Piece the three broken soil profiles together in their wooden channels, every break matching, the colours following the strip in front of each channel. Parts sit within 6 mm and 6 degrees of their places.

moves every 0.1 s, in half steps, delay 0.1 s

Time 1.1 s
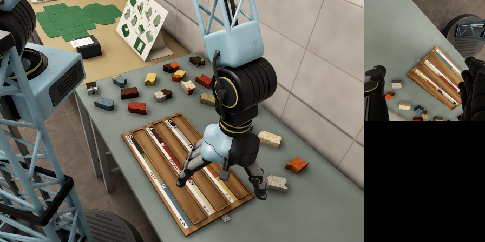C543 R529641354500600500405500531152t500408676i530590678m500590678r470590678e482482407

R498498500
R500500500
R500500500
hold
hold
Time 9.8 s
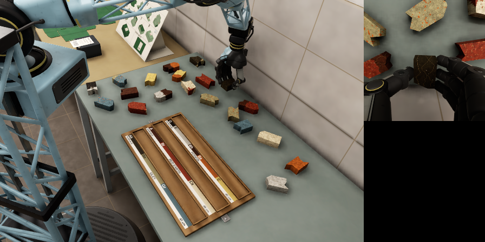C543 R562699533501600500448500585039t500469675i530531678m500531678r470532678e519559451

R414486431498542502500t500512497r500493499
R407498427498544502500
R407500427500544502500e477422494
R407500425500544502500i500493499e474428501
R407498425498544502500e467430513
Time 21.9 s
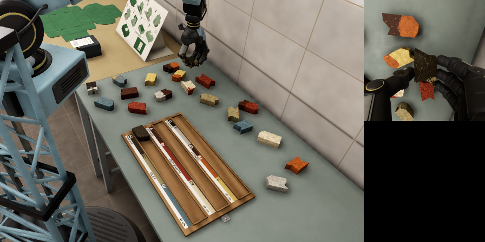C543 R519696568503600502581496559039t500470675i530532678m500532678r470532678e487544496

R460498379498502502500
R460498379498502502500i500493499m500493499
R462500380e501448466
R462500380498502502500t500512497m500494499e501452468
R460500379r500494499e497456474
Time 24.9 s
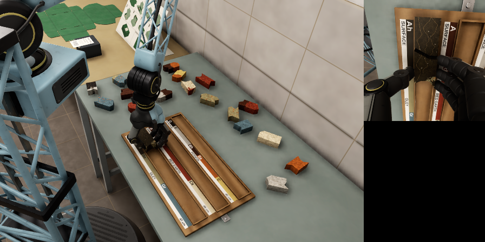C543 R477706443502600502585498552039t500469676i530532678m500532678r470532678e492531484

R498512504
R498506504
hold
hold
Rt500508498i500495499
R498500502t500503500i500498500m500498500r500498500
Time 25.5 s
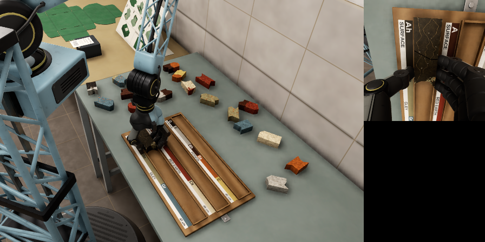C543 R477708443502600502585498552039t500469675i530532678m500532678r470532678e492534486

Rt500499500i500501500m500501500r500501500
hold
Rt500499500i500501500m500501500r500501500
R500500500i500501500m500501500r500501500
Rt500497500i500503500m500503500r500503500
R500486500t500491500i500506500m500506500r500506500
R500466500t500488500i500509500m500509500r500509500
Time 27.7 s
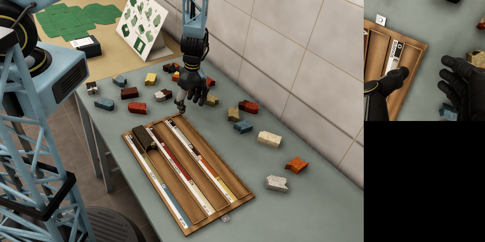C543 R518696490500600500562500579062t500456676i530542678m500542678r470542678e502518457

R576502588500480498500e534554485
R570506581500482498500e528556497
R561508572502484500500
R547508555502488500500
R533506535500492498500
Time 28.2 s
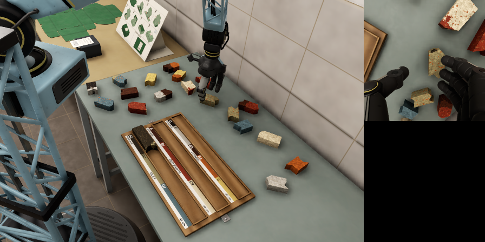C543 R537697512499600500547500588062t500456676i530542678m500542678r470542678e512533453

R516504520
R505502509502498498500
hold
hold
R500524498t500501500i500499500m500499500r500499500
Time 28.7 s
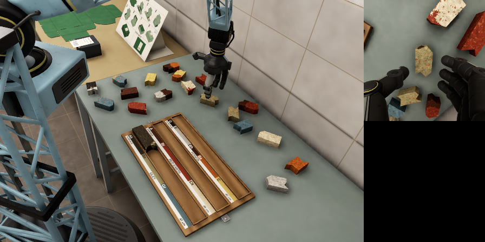C543 R542698517500600500543500590062t500456676i530542678m500542678r470542678e513537454

R500548498500498500500t500504500i500496500m500496500r500496500
R500558498t500508500i500492500m500492500r500492500
R500550498t500510500i500490500m500490500r500490500
R496534500t500501500i500499500m500499500r500499500
R498518500t500507498i500496499m500496499r500496499
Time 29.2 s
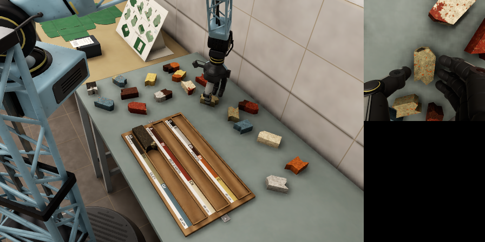C543 R542709517499600500542500591049t500462676i530535678m500535678r470535678e514546457

Rt500502500i500498500m500498500r500498500
R500502498t500505500i500495500m500495500r500495500
Ri500496500m500496500r500496500
Rt500506498i500497499m500497499r500497499
R500496500t500514496i500494498m500493498r500494498e502500496
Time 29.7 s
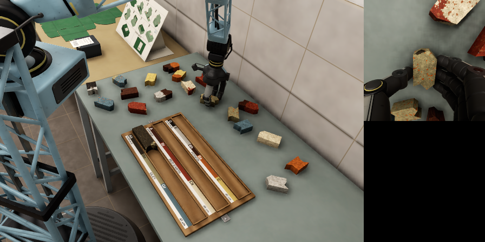C543 R542711517500600500542500591041t500466676i530531678m500531678r470530678e514547458

R500480500t500517495i500492498m500492498r500493498e501488492
R498460498t500514496r500495499e495466487
R495446493t500514496i500490498m500489497r500495499e491454487
R489442485500504500500t500513496i500491498r500496499e490446481
R477452464500508500500t500512497i500492498m500490498e488442477
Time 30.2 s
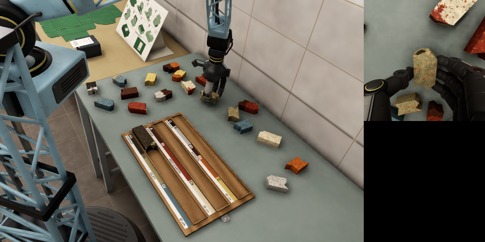C543 R541704516500600500543500591039t500469675i530530678m500531678r470527677e514541456

R464462440500510500500t500511497m500491498r500497499e486438475
R448480417500514502500t500510498i500493499r500498500e482438478
R439492402500518502500e479444486
R434500397500520502500t500510498m500492499e479450492
R434498395498520500500t500509498i500494499e476452500
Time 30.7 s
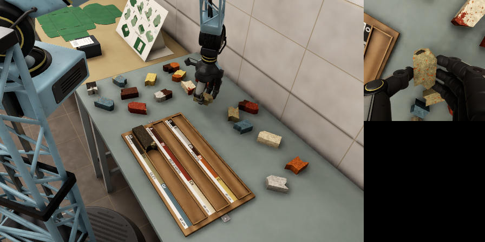C543 R530697499500600501553499585039t500469675i530530678m500531678r470527677e509525451

R434500393498520500500m500493499r500499500e473458509
R432500395500520502500t500508498i500495499e472466517
R434500395500520502500t500507498m500494498e471472525
R434500393498520502500t500506499i500496499r500499500
R434500393498520502500r500500499
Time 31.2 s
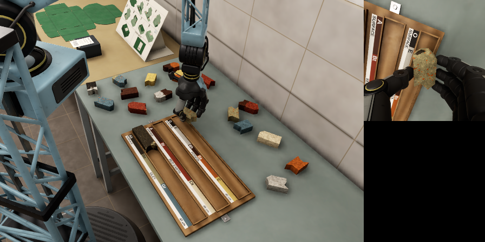C543 R513697471500600502568498574039t500468676i530530678m500531679r470527677e501514455

R434498395498518502500t500505499m500495499
R434500395498518500500r500501500
R434500395498520500500
R441502406498518502500t500506498r500500501
R450506417498514502500r500499500e516530504
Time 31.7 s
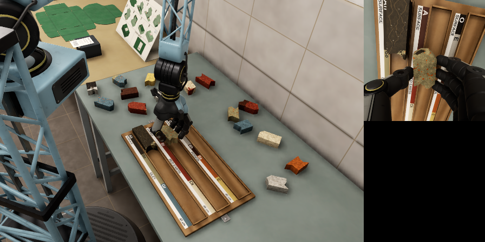C543 R497697445501600502579498562040t500468676i530530678m500531678r470528677e497515463

R464508438500510500500e516530506
R473506463500508500500e512524503
R488502483r500499500
Rt500507499m500494499
R500500500t500508498i500495498m500493498r500498499
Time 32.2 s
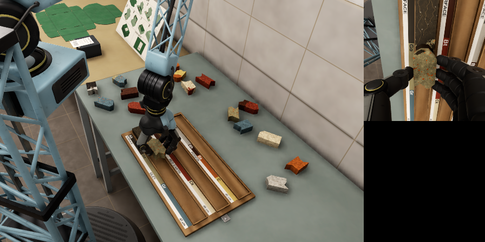C543 R486698429500600502585499552040t500468676i530530678m500531678r470528677e501521463

hold
R500502500
R498516504500504500500
R495532506500506500500
R495536506i500495499r500499500
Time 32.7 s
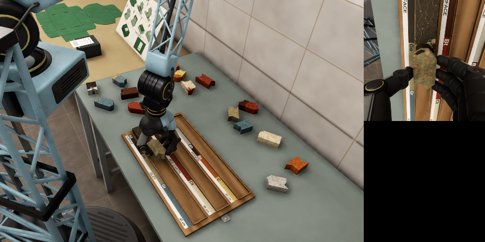C543 R486700428500600502586499552039t500468676i530530678m500531678r470527677e502523464

R498532504500502500500
R498524504
R498518504
R496512504
R496506504
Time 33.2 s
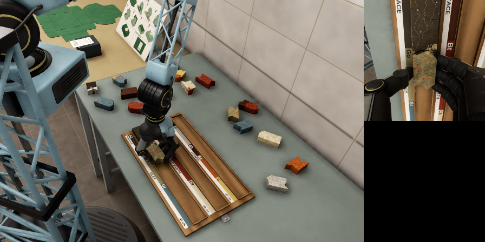C543 R486707430500600502587499550039t500468676i530530678m500531678r470527677e504532468

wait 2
Rt500506498i500496499m500495499r500499500
R500498502t500502500i500499500m500498500
Rt500499500i500501500m500501500r500501500
hold
Rt500499500i500501500m500501500r500502500
Ri500501500m500501500
Rt500497500i500503500m500503500r500503500
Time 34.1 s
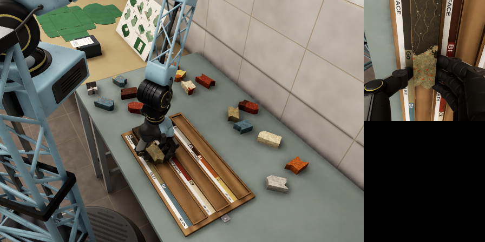C543 R485708430500600502587499550043t500466676i530532678m500532678r470529677e504533469

R500486500t500493500i500507500m500506500r500508500
R500466500t500490500i500510500m500509500r500511501
R504452502i500507500r500510501
R511448507500502500500i500504500
R528458523500506500500t500498500
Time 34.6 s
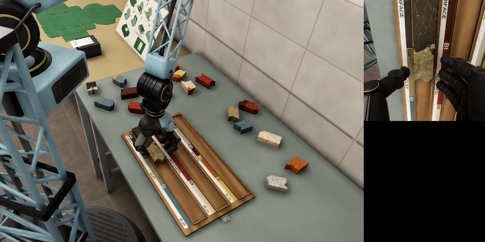C543 R486702431501600502587499550059t500458676i530540678m500540678r470539678e502525466

R546472539500512500500
R569488557500516500500
R586496569500518498500
R593500575500520498500
R595500578502522498500
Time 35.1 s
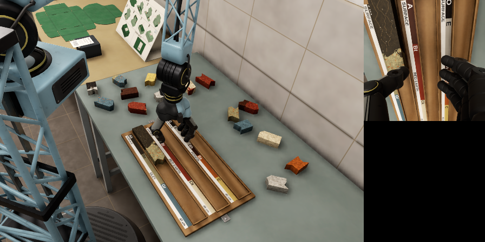C543 R502696444502600501593498538062t500456676i530541678m500542678r470541678e500513456

R595500578502522498500
R595500576502520498500
R593500577500520498500
R593500575500520498500
R593500575500522498500
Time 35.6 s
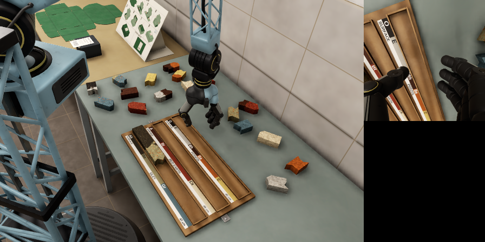C543 R528696465503600501598497519062t500456676i530541678m500542678r470541678e504514447

R593500575500522496500e518534502
R593502577502520496500e517538508
R593504575502520498500e516544518
R588506571500518498500e514546525
R576506562500516496500e512544525
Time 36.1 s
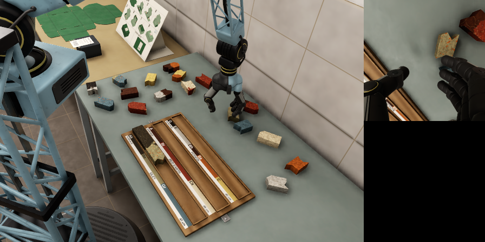C543 R553696485503600500600497499062t500456676i530541678m500542678r470541678e509524449

R558506546500514496500e508536521
R539506532500510498500
R520506518
hold
hold
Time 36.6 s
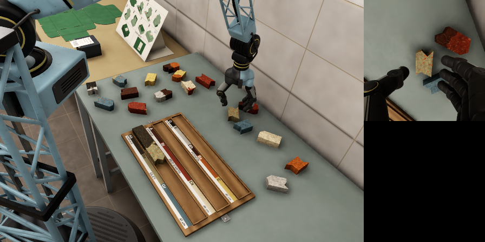C543 R564698494504600499599496491062t500456676i530541678m500542678r470541678e512534453

R500498498
Rt500501500i500499500m500499500r500499500
R500516500t500504500i500496500m500495500r500496500
R498536498t500508500i500492500m500492500r500492500
R498550498t500510500i500490500m500490500r500490500
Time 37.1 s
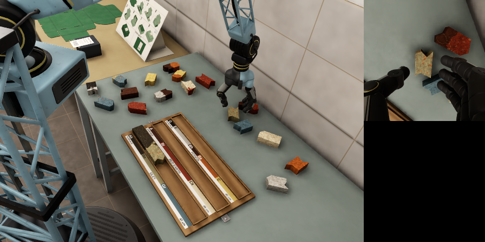C543 R564700494505600500599495491058t500458676i530539678m500539678r470539678e512534453

R500552498t500502500i500499500m500499500r500499500
R502538500t500508498i500496499m500495499r500496499
R500524500t500502500i500498500m500497500r500497500
R500510500t500505500i500495500m500495500r500495500
Rt500502500i500499500m500499500r500499500
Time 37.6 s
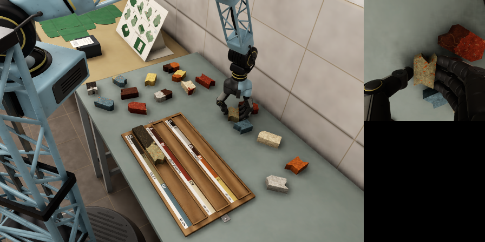C543 R565710494505600499599495491042t500466676i530532678m500532678r470532678e514543456

Rt500511497i500496499m500495499r500496499
Rt500518495i500492498m500492498r500492498
Rt500516495i500493498r500493498
R500484500i500491498m500490498r500491498
R500464500t500514496i500492498m500491498r500492498
R496448496500498498500t500513496
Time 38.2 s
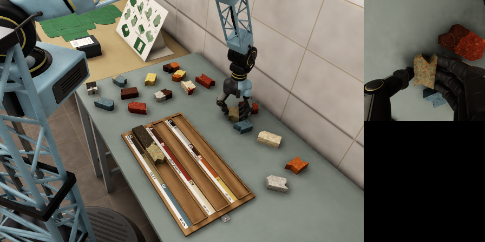C543 R565708494505600500599495491039t500469675i530531678m500531678r470531678e514543456

R491444489500496500500t500512497i500493499m500492498
R476450474500494500500
R458460454500490500500r500493499e489442467
R438474434500484500500t500511497m500493498
R424488418500480502500i500494498
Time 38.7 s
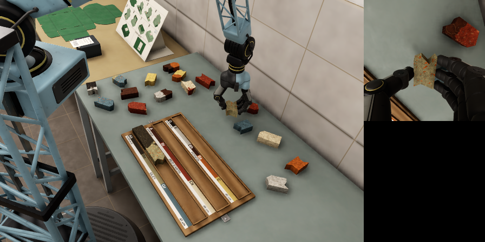C543 R560697488506600500600494496039t500468676i530531678m500531678r470531678e510529451

R416498409500478502500t500510497r500494498
R417500407500478502500
R417500405500478502500i500495499
R417500405500478502500t500511497
R415500407500478502500
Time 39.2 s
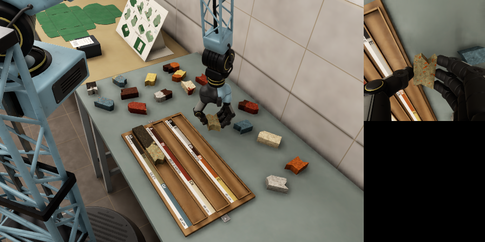C543 R536696462506600502598494517039t500468676i530531678m500530678r470530678e507517443

R415498407498478502500
R415500407498478502500
R417500407500480500500
R417500407500480500500e493502525
R417498407498478502500e495512530
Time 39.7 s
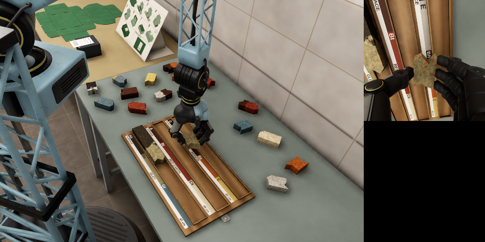C543 R513696437505600503593494537039t500468676i530531678m500530678r470530678e504512443

R422502416498480502500e503520526
R431504423498482502500
R448506439498486502500
R464506460498490500500
R480506480
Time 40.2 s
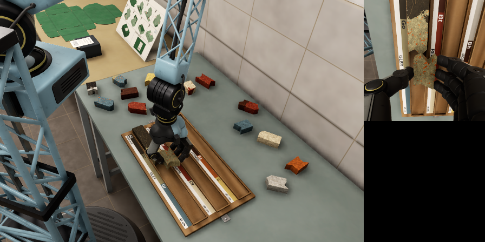C543 R496696418504600503586495552039t500468676i530531678m500530678r470530678e506518448

R493502493
hold
hold
R498520502
R496538504
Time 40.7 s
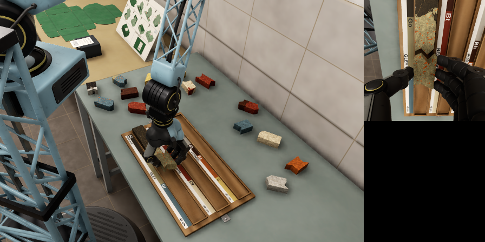C543 R494697416504600503585495552039t500468676i530531678m500530678r470530678e506520450

R496542504
R496532504
R496524504
R498518504
R498512504
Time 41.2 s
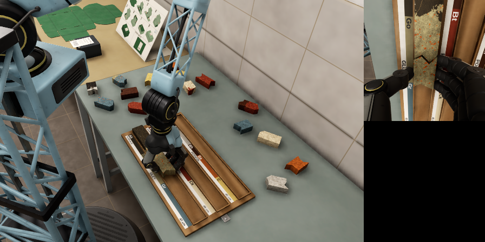C543 R493707417504600503585495552039t500468676i530531678m500530678r470530678e510531455

R498506504t500512497i500494499
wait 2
Rt500509498i500495499m500495499r500495499
R498500502t500503500i500498500m500498500r500498500
Rt500499500i500501500m500501500r500501500
hold
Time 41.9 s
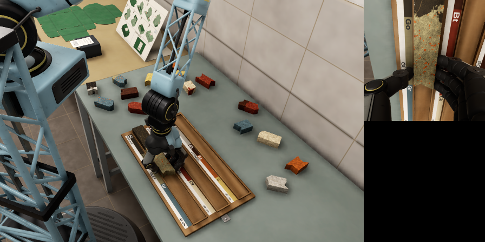C543 R493707417504600503585495552040t500467676i530531678m500531678r470531678e510533456

Rt500499500i500501500m500501500r500501500
R500500500i500501500m500501500r500501500
Rt500497500i500503500m500503500r500503500
R500484500t500492500i500506500m500506500r500507500
R500466500t500490500i500509500m500509500r500509500
R498452504
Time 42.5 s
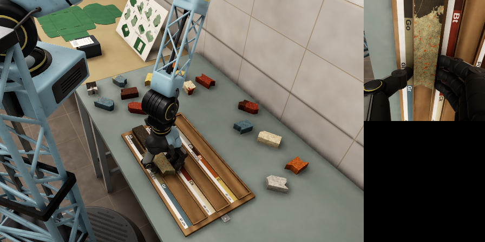C543 R493707418504600503585495553046t500465676i530534678m500534678r470534678e510532456

R495448514500498500500i500504500
R484462537500496500500
R474484560500496500500
R464498585500494502500
R458500602500494502500e440496597
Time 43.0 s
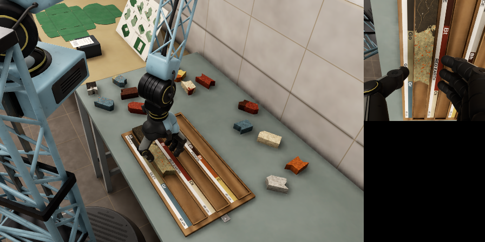C543 R490697425504600503584495554062t500456676i530542678m500542678r470542678e502520459

R451500612500492502500e430492604
R449500614498492500500e424490595
R451500612498492500500e424486583
R453500612500492502500e422486575
R451500612500492502500e421486565
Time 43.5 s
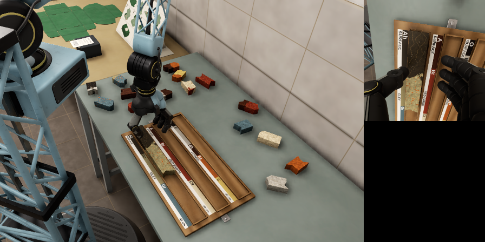C543 R477697454503600502580496560062t500456676i530542678m500542678r470542678e484518484

R451500612500492502500e422486557
R453498612500492502500e425486549
R453498612500494500500e429486543
R451500612500494500500e432490538
R451500612500492502500e434494534
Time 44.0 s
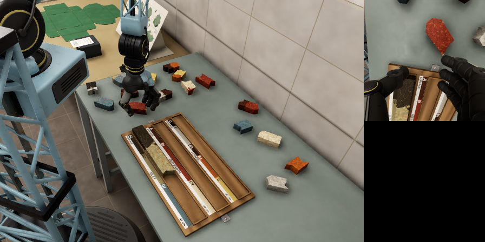C543 R464696484502600501576498565062t500456676i530542678m500542678r470542678e463514500

R453500612500492502500e439494530
R453500612500492500500
R451500612500492500500
R451500614502492502500
R453502614502492502500
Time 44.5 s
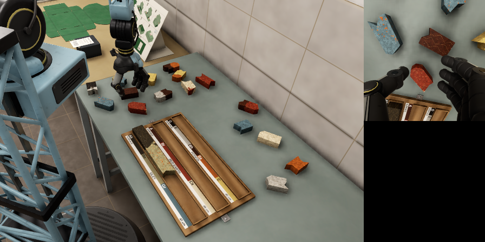C543 R451697514501600500571499570062t500456676i530542678m500542678r470542678e445513508

R455502610500492502500
R456504602500494500500
R461506589500494500500
R469508567
R481506546
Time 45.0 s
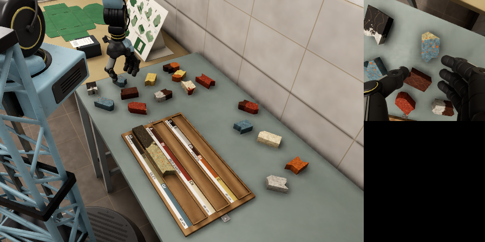C543 R439697542500600500566500575062t500456676i530542678m500542678r470542678e435517515

R492504523502498500500
R497502508
R500500500
hold
R500502498t500501500i500499500m500499500r500499500
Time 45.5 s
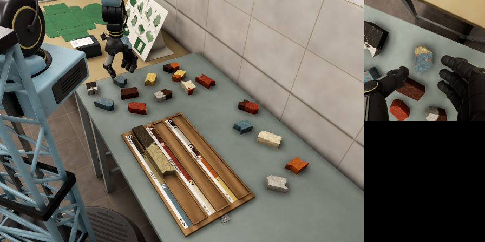C543 R436698548500600500565500576062t500456676i530542678m500542678r470542678e433519517

R500520498t500504500i500495500m500495500r500496500
R498542498500502500500t500508500i500492500m500492500r500492500
R498554498t500511500i500490500m500490500r500490500
R498552498t500502500i500499500m500499500r500499500
R500538500t500508498i500495499m500495499r500496499
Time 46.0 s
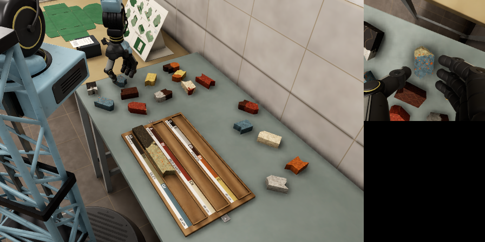C543 R436706548500600500566500575049t500462676i530534678m500535678r470535678e433525520

R500522500t500502500i500498500m500497500r500498500
R500510498t500501500i500495500m500495500r500495500
R500502500t500498500m500501500
Rt500508498i500497499m500497499
Rt500517495i500494498m500493498r500495498
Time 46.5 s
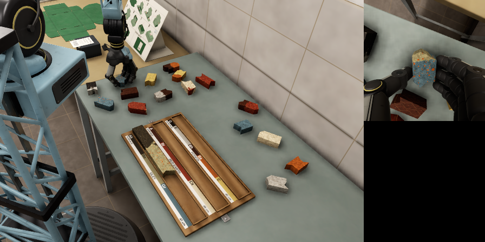C543 R436712548500600500566500575042t500466676i530531678m500531678r470531678e433531522

R500498500t500521494i500492498m500490498r500493498
R500482500t500516495
R500462498t500514496i500490497m500487497
R503448494t500511497i500490498m500487497r500499500
R508444485t500510498i500491498m500488497r500501500
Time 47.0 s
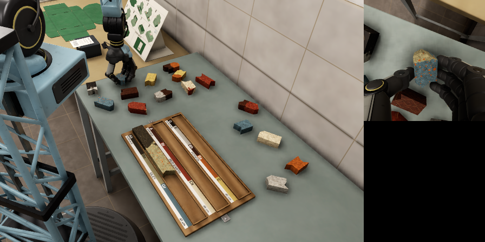C543 R436708548500600500566499575039t500471674i530531678m500533678r470523676e432527521

R517450466500502502500t500509498i500492498m500489497
R528458440500504502500t500508498i500493498m500490498r500502501
R541474412498506500500t500508498i500494499m500491498r500502501
R549490394498508500500t500507498
R551500384500508500500i500495499m500492498r500502500
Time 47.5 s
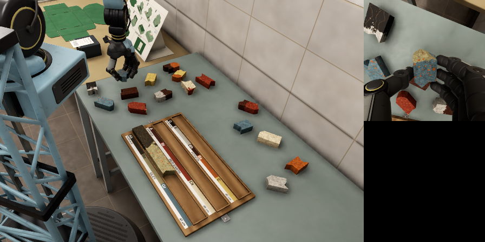C543 R441697538500600501567500574039t500469675i530530678m500532678r470525676e437515513

R554500383500508500500t500506498
R554498383500508500500
R553498385498506500500
R553500385498506502500t500508498
R553500385500508502500r500499500
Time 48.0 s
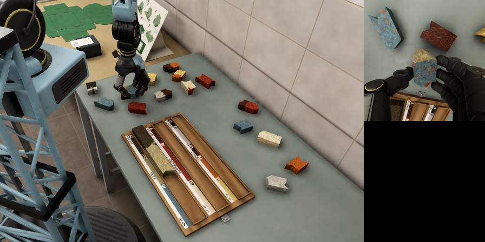C543 R456696504500600501573499568040t500469675i530530678m500532678r470527677e453512504

R554500383500508500500t500509498i500494498m500491498e568506458
R553500385498508500500
R551500386498508500500
R553498385500508500500
R554498383500508500500
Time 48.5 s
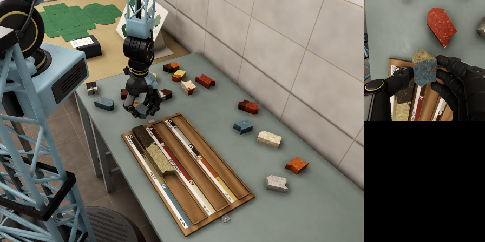C543 R470697473500600500578500563039t500469675i530530678m500532678r470526677e474514491

R552500382498508500500
R551500384498506498500
R553500385500506498500
R551498386500508500500t500508498i500495499m500492498
R551498386500508500500
